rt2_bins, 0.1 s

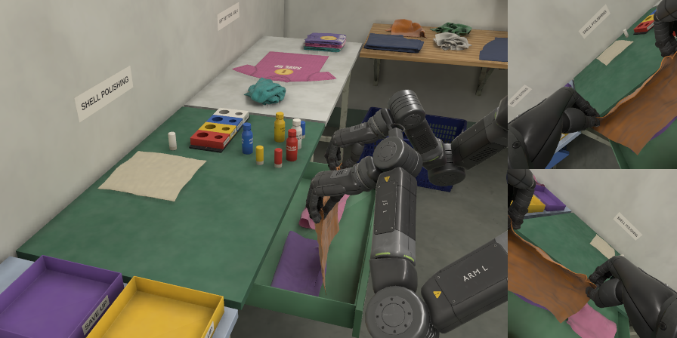R 449 -153 937, 21 2 -98, 97 9 21, 0, tips 16 43 123, 21 56 125, 4 53 125, -13 50 122, -28 52 110. L 454 48 939, 21 -2 -98, -97 10 -21, 0, tips 16 -42 126, 21 -54 127, 4 -48 126, -13 -47 122, -27 -49 110. Base. Camera 321 924 1553, 27 -82 -50, -95 -31 -1

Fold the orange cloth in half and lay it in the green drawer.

0 131 128 124 128 128 128 255 128 128 128 128 128 128 128 128 128 128 128 128 128 128 128 131 128 123 128 128 128 254 128 128 128 128 128 128 128 128 128 128 128 128 128 128 128 128 128 128
